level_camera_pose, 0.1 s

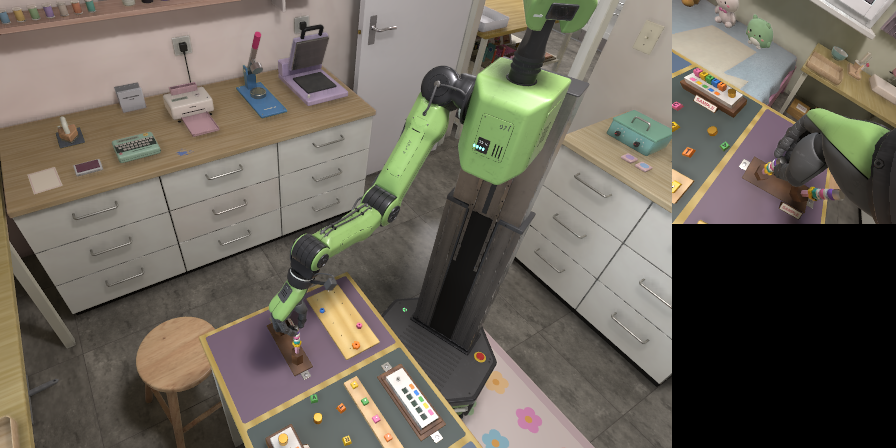R -54 979 627, 24 97 1, -83 21 -52, 8, tips 15 35 124, 24 58 126, 6 58 124, -10 43 56. Base. Camera 1925, 3 70 71, 100 -5 0
R487745407524597501417521448008t500500500i500500500m500500500r500500500 B500500500

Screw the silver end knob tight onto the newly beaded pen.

R487745406514598511430518431014t500497500i500504500m500504500r500499500
